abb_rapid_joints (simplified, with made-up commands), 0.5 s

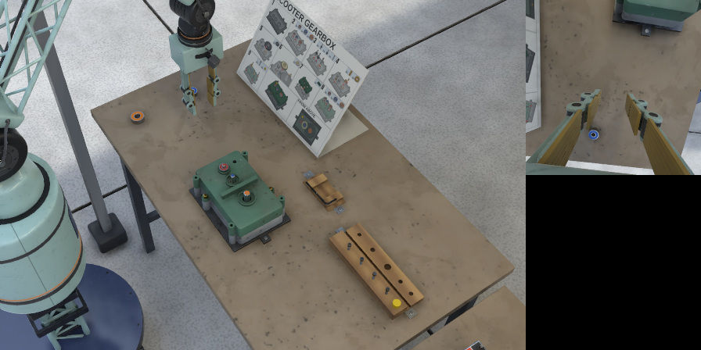R joints -8 35 129 -3 17 -79, 604 74 113, -1 -2 -100, -100 0 1, 52. Torso joints 154. Camera 6 -1146 1547, 33 50 -80, 84 -55 0
MoveAbsJ [-7.9,34.8,128.8,-3.1,17.1,-79.0], v10, fine, tool0;
g_MoveTo 51.8;
Set_torso [154.5];

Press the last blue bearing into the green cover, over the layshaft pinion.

MoveAbsJ [-16.6,40.4,123.1,0.5,16.6,-73.9], v300, fine, tool0;
